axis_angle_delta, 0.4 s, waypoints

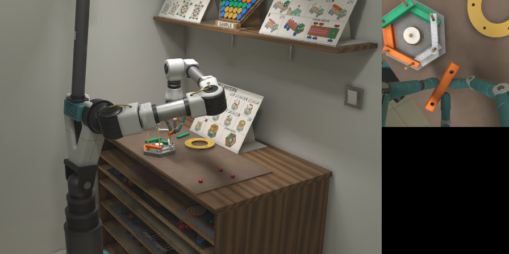R 453 -79 142, 0 0 -100, 40 -92 0, 16, tips 0 -17 199, 11 7 199, -11 7 198. Base. Camera -832 -1754 863, 60 73 -32, 77 -64 0

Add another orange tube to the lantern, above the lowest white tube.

position: -1.1 4.0 0.5; rotation: 0.02 -0.01 -1.00 20.2; gripper: 0.1; thumb: 0.0 0.5 -0.1; index: -0.2 -0.4 -0.1; middle: 0.1 -0.3 0.0
base: 0.0 0.0 0.0
